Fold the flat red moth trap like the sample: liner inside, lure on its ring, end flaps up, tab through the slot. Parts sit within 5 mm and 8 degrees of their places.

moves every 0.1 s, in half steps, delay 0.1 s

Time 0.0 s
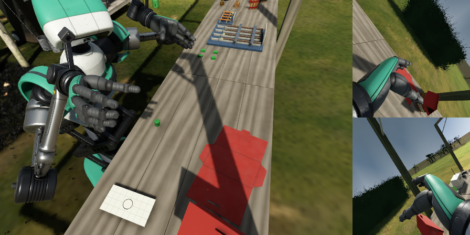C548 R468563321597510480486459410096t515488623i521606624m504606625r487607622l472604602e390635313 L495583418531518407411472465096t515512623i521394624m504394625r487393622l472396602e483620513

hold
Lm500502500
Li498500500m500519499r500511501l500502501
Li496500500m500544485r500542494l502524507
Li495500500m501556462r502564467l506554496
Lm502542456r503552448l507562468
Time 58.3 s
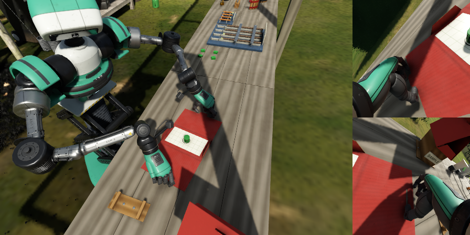C548 R477679337494600499556502417035t515512611i515582612m506543574r491540566l479539559e384630333 L524681419499600508413495550035t515488611i515418612m506456574r490460566l479461560e485631511

R505496506497498502500 L496502491
R505492506494498505500i501498499 L496500491
R505488506492498506500 L495496494i501500501
R505480506494494505500 L494490495
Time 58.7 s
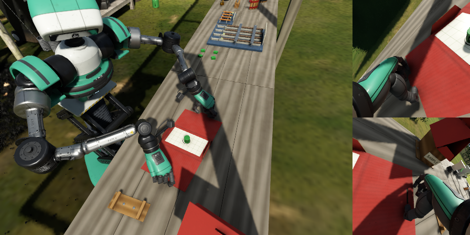C548 R477678337492600495555501417037t515512611i514584613m506543574r491540566l479539559e385630333 L524681418499600508413495550036t515488611i515418612m506456574r490460566l479461560e485631510

R505470506500488503500i502495499 L495482494
R503462508506482501500i501494499 L494474492i502502499
R503454508510478497500i502494499 L491468492497504502500
R506452511513476498500i502493498 L489462488
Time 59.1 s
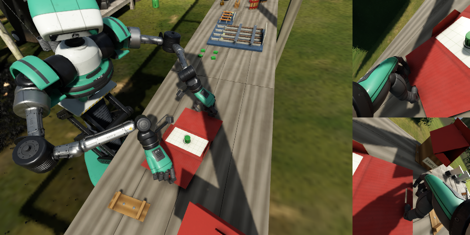C548 R477672337490599495562502421037t516512612i514584612m506543574r491540566l479539559e385628333 L524678418498600508413495549036t515488611i514417613m506456574r490460566l479461560e486630510

R506450515515474496500 L488456484495504504500i502503499
R509450518515470496500i502493499 L486454481495504504500
R512452523512468496500i502493499 L482456476495504504500
R515456526509468496500e498482497 L480458473494504505500i502503500
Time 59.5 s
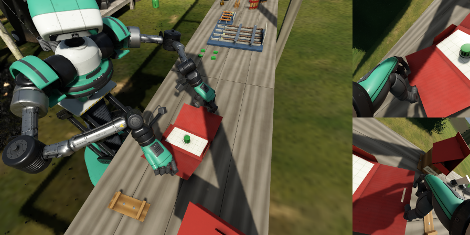C548 R478661339493600503575507434036t516512612i515582611m506543574r491540566l479539559e382624331 L522668416497600505413495550036t515488611i515417612m506456574r490460566l479461560e486628509

R515460531509468496500i502494500 L479462468494506505500
R519464536511474494500 L478466467490506507500i502504500
R521468539515486494500 L475470466486504511500i502503501
R523472541518494491500i501499501 L478474467482504513500
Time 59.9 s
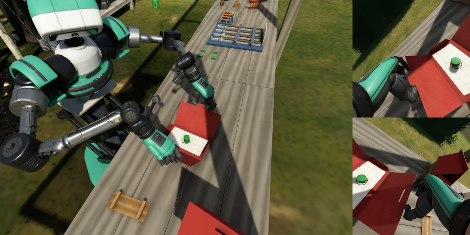C548 R482652345497600509586507449034t515512612i516577610m506543574r491540566l479539559e382621331 L519659410493600498414495551035t515488611i515419611m506456574r490460566l479461560e487626506

R521478542520496490500i501500502 L478480467479504515500e502500499
R515486534517496492500i501501502 L481488474482502513500
R508498517510498497500i501502502
Ri500502502
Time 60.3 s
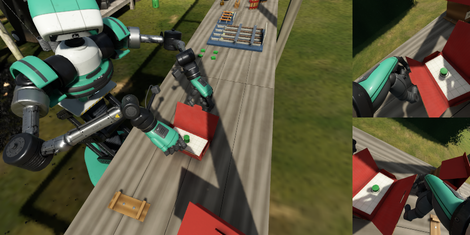C548 R486646352503598520587507452034t515512612i516578611m506543574r491540566l479539559e384622331 L515655403485598486415495553035t515488611i516419612m506456574r490460566l479461560e488626506

R501506504i500503502
Ri500504502 Li500502501
R505504514506500495500i500504502 L491502492495500504500
R509502528516502488500i499505502 L484500482485498506500
R512508533524504482500i499505502 L481504477472496506500
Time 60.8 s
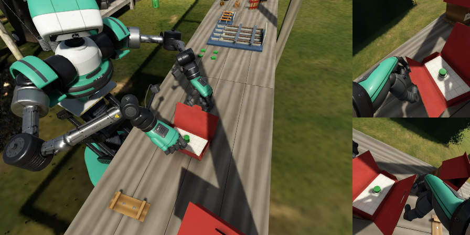C548 R486646353506597522587506451034t516512612i516578611m506543574r491540566l479539559e383622331 L514655403485597484415495553035t515488611i516419612m506456574r490460566l479461560e488626506

R514522532531504477500i499504502e470528497 L483514478460496503500t500501501i500500501
R514542529532502476500i500504502e463536497 L486522481454498495500t500506509i500493510
R514564529532500476500 L486532485455502486500t498512515i499488513
R515586526530500483500i499503503 L488536484459506475500t498514513i500487510
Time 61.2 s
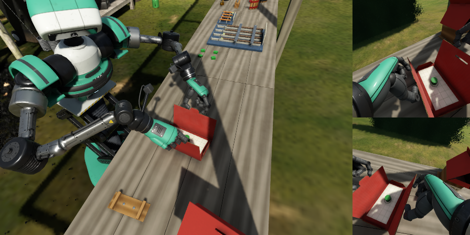C548 R489645359525588540586499449035t517512610i516581611m506543574r491540566l479539559e377627330 L510654398485590458414509550036t517488612i516418616m506456574r490460566l479461560e485631513

R517584520524500485500t497500501i498500501 L491520484466508468500t500508506i500492503
R508546511515500486500 L485508486474510462500t500502501i500495500
R501534512510500493500t500501500i500498499 L480506490485512459500t501500500
R500524510t501500500i501498499 L483510488491514457500t501501499
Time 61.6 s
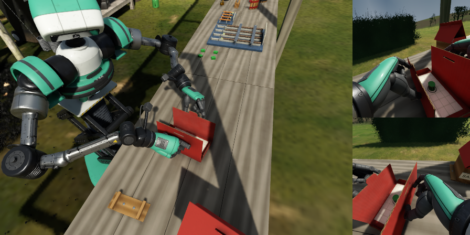C548 R493660364534577554586497449036t514512611i514584613m506543574r491540566l479539559e372637331 L508659394500578438423540550055t514501625i515405625m506456574r490460566l479461560e479640520

R503516508i501498499 L492516486493516458500
R505508506 L495518486495516464500t501502499
R505504506497500502500i500499499 L494516489496518471500
R504502509495500504500 L496512491496520478500i501501501
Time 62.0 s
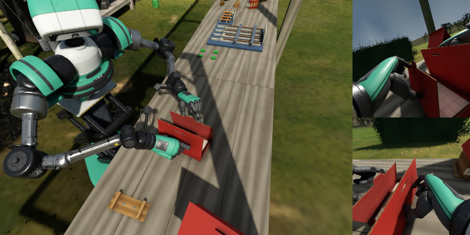C548 R493663365535575556586498449035t515512611i515581612m506543574r491540566l479539559e372638332 L506662391515572433445563555057t515502624i514403625m506456574r490460566l479461560e476646521

R506502511492500503500 L497510492501518484500t500500501
R506502511491498504500 L497506492503514490500t500500501
R507502512489498506500i500501501 L498504491505510496500
R507502512489500506500 L497502492506508501500i501501500
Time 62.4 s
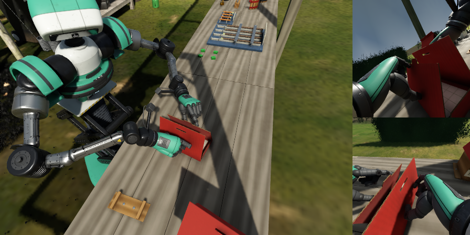C548 R494664367532579552586497450035t515512611i515581611m506543574r491540566l479539559e375638333 L505664389516570430461569561058t515503624i515403626m506456574r490460566l479461560e476646521

R507504512490500507500 L499500496505508504500t500494501i500504501l500500499
R507504510492500506500 L500500497t501487501i500511502m500500497r500500497l501500497
R507504510492500506500 L499500498503502500500t501481501i501518502
R504504509491500504500 L498502497i501515501m500500497r500500497
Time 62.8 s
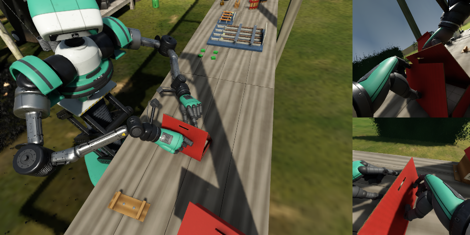C548 R495665369529584546587498450035t515512611i515581612m506543574r491540566l479539559e379638334 L505664388511573432464567565052t514498625i515407627m506456574r490460565l479461559e479641520

R503502508489500506500 L498500497502500499500t501492500m500500497r500500497l501500497
R503502508492500506500 L498502497503500498500t501502500i500499499m500500497
L496502495505500496500t501507500i500495499m500500497r500500497
R504502505500498500500 L495504494506500498500t501510500i501492499m500500497r500500497l500500498
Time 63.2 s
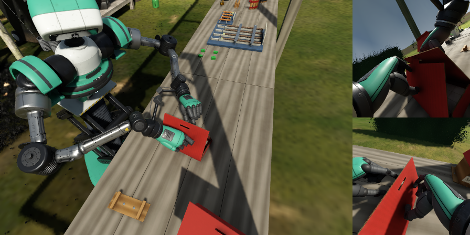C548 R496665370526588540586498450035t515512611i515581612m506543574r491540566l479539559e383637335 L505664388512574434464566566033t514486626i515419627m506456569r490460561l479461555e480640519

L494504492506502498500t501509499i501491499m500500497r500499498l500499499
R501504504 L494502492508502497500t501508499i501491499m500500499
L494502492508502497500t501506499m500500501r500499501l500499501
R502504506 L495502494502502499500i501493500m500500503r500499502l500500502
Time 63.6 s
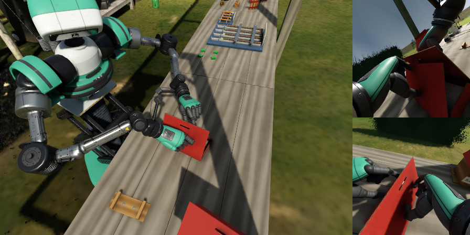C548 R496665370526588539586497450035t515512611i515581612m506543574r491540566l479539559e383637335 L504665387514576437466564569046t515496625i514413626m506456566r490460559l479460554e481638518

R503504508497498502500e510492500 L499502498497500502500t500503500m500500504r500500503l500500503
R503504508492500506500i501500501 L502502503494500505500r500500503
R506504508489500508500 L504500505491500504500i500499500m500500503
R506504508489500508500 L504500505492500503500t502502500r499500502l500501502
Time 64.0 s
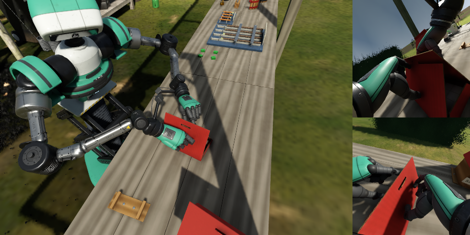C548 R496666371524590537587497450036t515512611i515582612m506543574r491540566l479539559e384636335 L504665387513576436466564569053t513499625i515406626m506456570r491459562l479460556e481638518

R504504509488500507500 L502500503495500504500i500499500
R503504508489498506500 L501500502497500502500t502502500i500498500m500500503r500500502l500501502
R502504506 Lt502502500r500500502
Lt503503500l501500501
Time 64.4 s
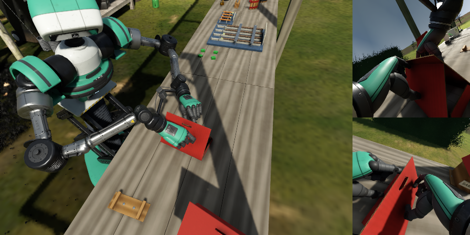C548 R497666372520594529587497450035t515512611i515582612m506543574r491540566l479539559e389635336 L505664388511573433464566566055t513501625i515405626m506456572r490459564l478461558e480640520

R501504504501500502500 Lt504503499
hold
hold
R498502497i499500500 L504500505t505502500
R493500490i500501501 L508496511t505502500i501499499
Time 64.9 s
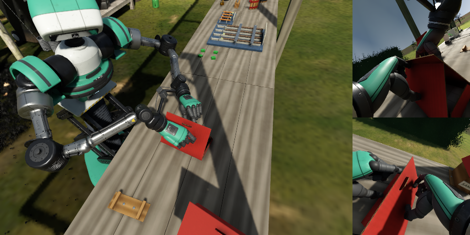C548 R497666372519594528587498450035t515512611i515582612m506543574r491540566l479539559e389634336 L505664388511573433465566566057t513503624i515404626m506456574r490459566l479461559e480640520

R485490476500500497500t500495508i499506510 L515488524501494504500t503507500i500494499e501476519
R473478463498502494500t500491512i500511513 L519476539504486512500t499509499i501490498e500462530
R463470457500504493500t499485511i500515510 L519470549506482518500t497507499i500492498
R460466460498506491500t500483505i501514502 L516464552507480520500
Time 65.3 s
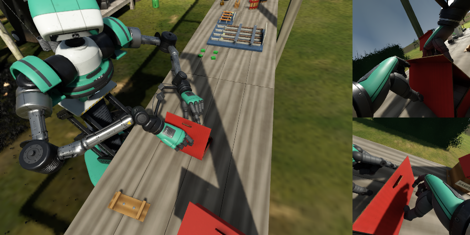C548 R494664368521594528586496450044t515508618i514589622m506543574r491540566l479539559e384633334 L508662393511575434458564565068t518510624i515398625m506456574r490459566l479461559e480636524

R461464464498504491500t502485501i500511499 L514462552509480518500
R460460470498504491500t502492500i500507499 L509460548509480518500
R461460477500504493500t500496499 L504460542506482518500
R464462482500504493500 L500460537505484516500
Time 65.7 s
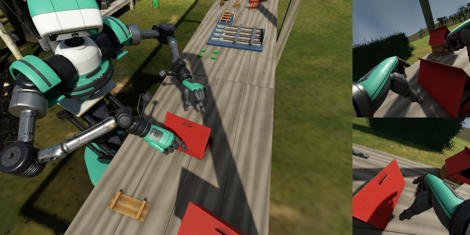C548 R487657360527593526584490447069t516490624i515604624m506543574r491540566l479539559e372631330 L510655403510579439442554561070t515513623i515398625m506456574r490459566l479461559e478627532

R470470487501502494500 L498466531505486514500
R478476491500502497500 L497474522506490511500
R486486495 L498486514505494506500
R496492498499500498500 L499494506
